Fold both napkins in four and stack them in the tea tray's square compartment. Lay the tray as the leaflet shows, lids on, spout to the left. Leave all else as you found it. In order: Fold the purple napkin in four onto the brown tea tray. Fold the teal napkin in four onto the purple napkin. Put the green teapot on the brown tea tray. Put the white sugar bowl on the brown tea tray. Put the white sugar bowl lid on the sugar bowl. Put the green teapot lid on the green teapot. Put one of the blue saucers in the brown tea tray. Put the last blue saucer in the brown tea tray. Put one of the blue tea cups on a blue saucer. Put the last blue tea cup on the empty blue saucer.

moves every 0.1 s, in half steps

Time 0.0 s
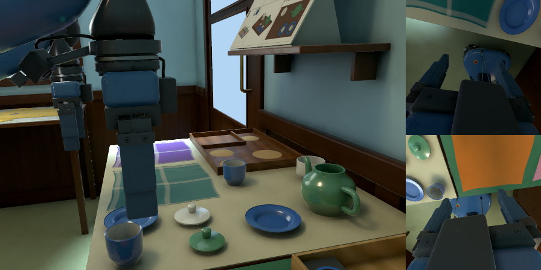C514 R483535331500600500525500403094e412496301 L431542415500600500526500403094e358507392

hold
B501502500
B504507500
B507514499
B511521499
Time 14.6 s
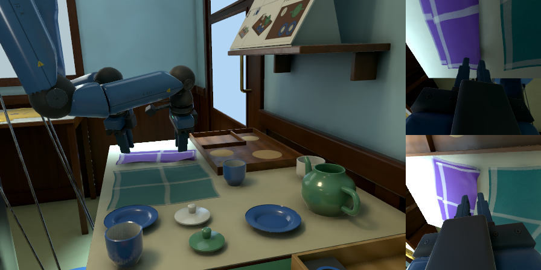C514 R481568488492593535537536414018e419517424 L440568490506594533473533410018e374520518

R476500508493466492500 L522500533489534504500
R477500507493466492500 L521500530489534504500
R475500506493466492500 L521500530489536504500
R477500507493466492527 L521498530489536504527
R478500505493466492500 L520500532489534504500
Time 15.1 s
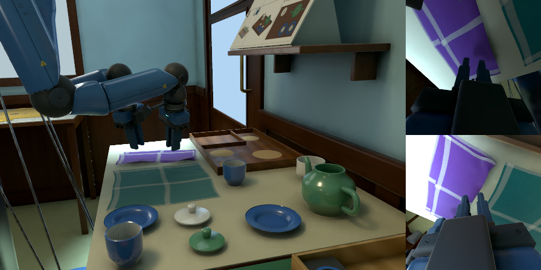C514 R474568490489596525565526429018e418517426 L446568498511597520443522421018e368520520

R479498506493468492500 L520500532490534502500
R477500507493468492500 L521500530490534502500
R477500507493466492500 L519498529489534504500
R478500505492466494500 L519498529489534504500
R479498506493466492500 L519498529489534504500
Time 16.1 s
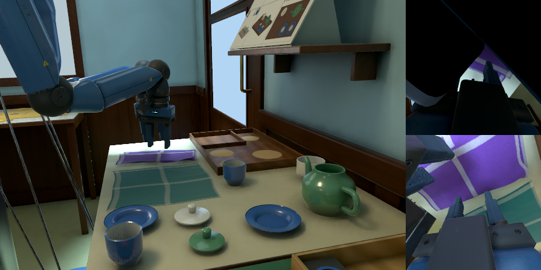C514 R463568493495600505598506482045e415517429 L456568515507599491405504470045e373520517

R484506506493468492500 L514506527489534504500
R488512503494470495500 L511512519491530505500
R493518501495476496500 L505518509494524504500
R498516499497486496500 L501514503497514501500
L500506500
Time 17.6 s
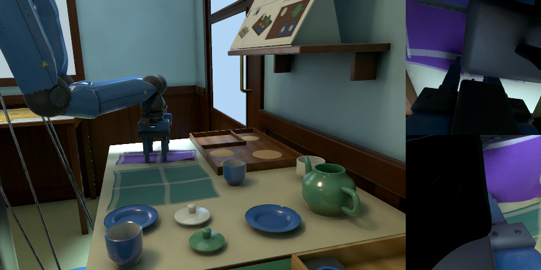C514 R460580493500600499600500504045e413518429 L459579517500599483400499496045e380520517

hold
R500500500
R500502500 L500502500
R500504500 L500504500
R500504500500502500500 L499506497
R500504500500502500493 L500506496500502500493
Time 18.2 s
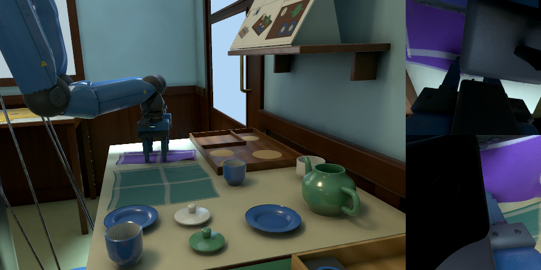C514 R460580493500600500600500504045e413518429 L459580517501599483400500496045e380520517

L499506493
R500506500500500500490 L500506491499500502490
hold
R498504499499500502490 L500506496498500499490
L499506497
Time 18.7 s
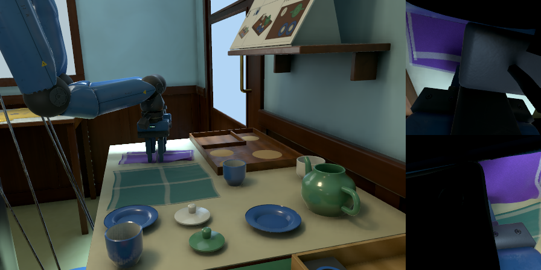C514 R460580493500600500600500504025e413518429 L460580515501599483400500497026e380520517

R501506498498500499490 L498506499499500502490
R501506498498500499490 L498506499499500502490
R500506500500500500494 L499506497500502500494
hold
R500506500499500502492 L500506500499500502495
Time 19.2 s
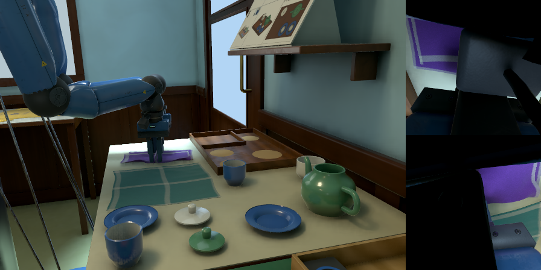C514 R460580493500600500600500504016e413518429 L459580515501599483400500497007e380520517

L500508500499498502495
L500508500499500502500
hold
R499506497500500500500 L498506499500500500500
hold
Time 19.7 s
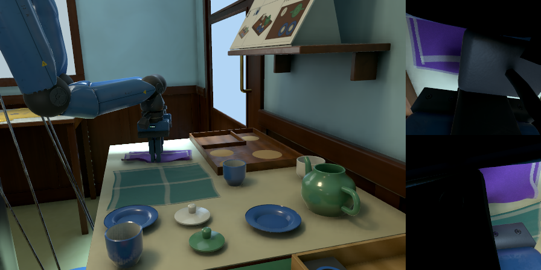C514 R460580493500600500600500504007e413518429 L460580515500599483400500497006e380520517

hold
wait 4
R500488500500500500500 L499490502498500499500
R500466500501500498500 L500470504499498497500
R505438503503498495495 L505444507501498494490
R512422508504498491500 L511424510500498491500
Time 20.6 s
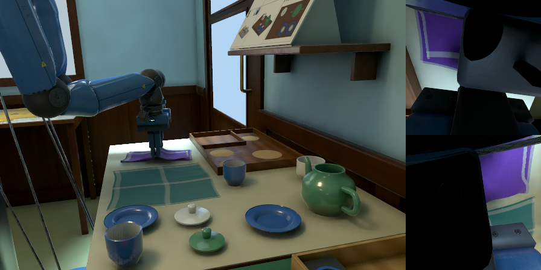C514 R461573493502600501600498505006e412518429 L460573516503598483400502496005e379520517

R529416518507496486500 L525416521500496487500
R547418527509494482500 L542420532502494483500
R564428538510492480500 L558428541502492481500
R576438546510490478500 L569438549503492479500
R584446552513488477500 L578448555502492477500
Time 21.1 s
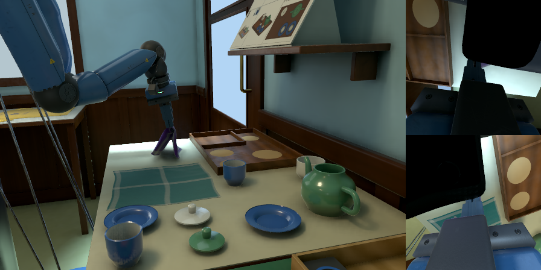C514 R475552502518598511598481510002e417516435 L472552525520597484402519490003e386520519

R589456554514488476500 L581456557504492473500
R593468556513488473500 L585466559505490471500
R595478557514488471500 L587478560505490471500
R596488560516488472500 L589490563508492470500
R596496560516488472500 L589496563508492470500
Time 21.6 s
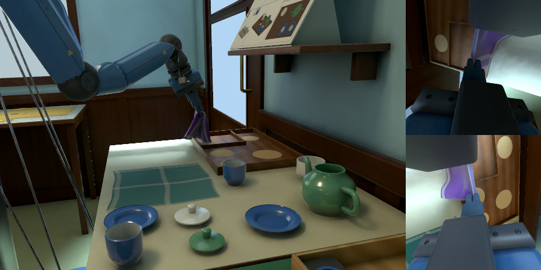C514 R500544519538589527589457517002e427510444 L496544541545589490411543484003e397517524

R598500559517488470500 L589500563506492470500
R596500558517488470500 L590502562506492470500
R599498553515490469500 L595500557509494469500
R601498544515492469500 L595500551509496469500
R597500534514492471500 L594500539509496469500
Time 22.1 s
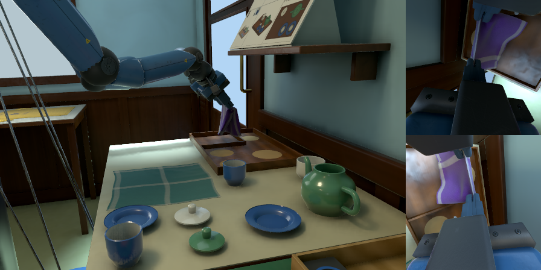C514 R526544534556571543572433517002e438502451 L521544556568573497427567483003e408514529

R590504521513494473500 L588504529508496470500
R564516511510496480500 L563516517506498478500
R536528504505498489500 L533528509503498488500
R510532498 L509532504503498495500
R492534494 L491534500503500499500
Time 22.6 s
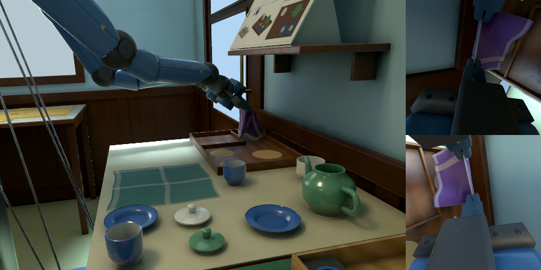C514 R541549539563559550561422515002e447493456 L536549560579561501439578485003e415510531

R464540487495504506500 L461540492499500506500
R438546481491506514500 L435544488497500514500
R417548475488508516500 L415548483498500519500
R404550473487508518500 L404550478496498522500
R402554473486508520500 L401554479495498524500
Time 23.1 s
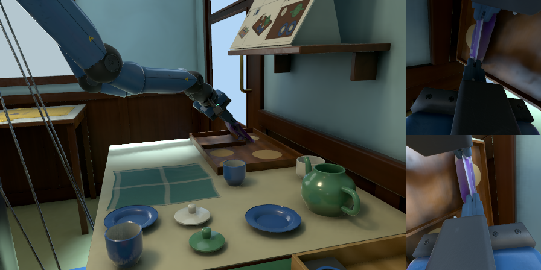C514 R524560534558569542570430517002e437502452 L518561556570571499430569483003e403515527

R406558474485508522500 L405558481496500522500
R419556479486508520500 L417556482495500520500
R434550481488508516500 L432548485495500520500
R450538484490506515500 L448538488497500516500
R464526487492504512500 L463526493498500513500
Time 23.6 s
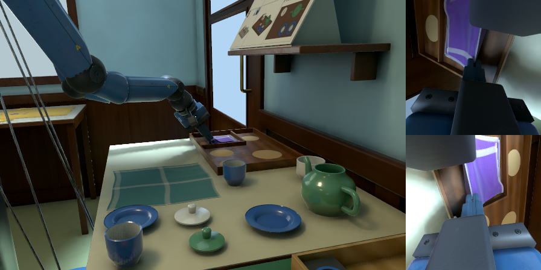C514 R504573529549582531581445519002e428507449 L498573551557582495419555480003e391519523

R480516490 L479514497
hold
hold
hold
R500500500500500500500 L500500500500500500500
hold
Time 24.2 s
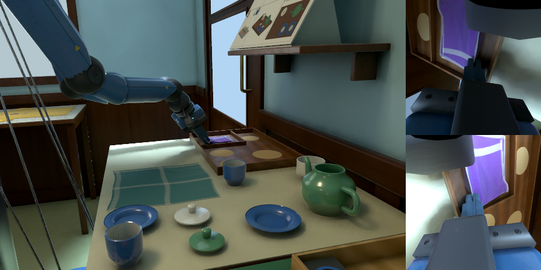C514 R502574529547583529582447520002e428507449 L496575551555583495418553480003e391519523

hold
hold
R499500497500500500516 L498500499500500500516
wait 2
R500500500
L500500500
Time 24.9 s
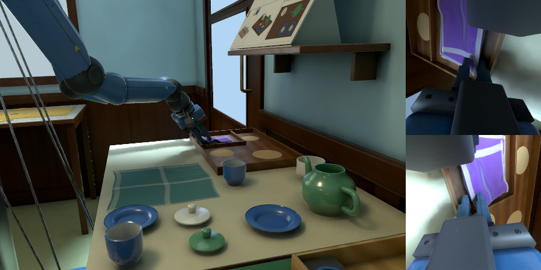C514 R502574529547583529582447520018e427508449 L496575551555583495418553480019e390519523

hold
hold
R495490497499504502500 L496488500499496502500
R489474490500510504500 L488474503498490504500
R483460481501516507500 L482460496497484507500
R475450470502524510500 L481452484494478508500
